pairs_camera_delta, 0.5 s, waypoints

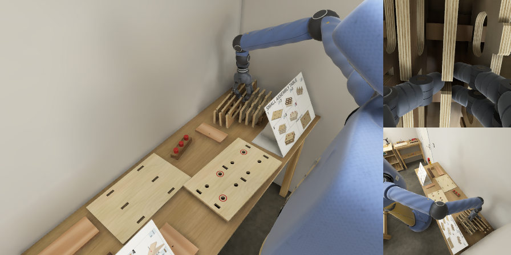R 313 -185 1647, 11 77 63, 83 27 -48, 7, tips 0 -15 177, 15 14 178, -15 14 179. Base. Camera 1083, -5 -74 -67

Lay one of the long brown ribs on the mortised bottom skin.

position x=-2 y=-25 z=-22 rotation rx=-0.1 ry=+0.1 rz=-0.1 grip=-7 thumb thumb_x=+0 thumb_y=+24 thumb_z=-13 index index_x=+0 index_y=-19 index_z=-9 middle middle_x=+0 middle_y=-20 middle_z=-10 | base forward=+0 left=+0 turn_left=+0.0
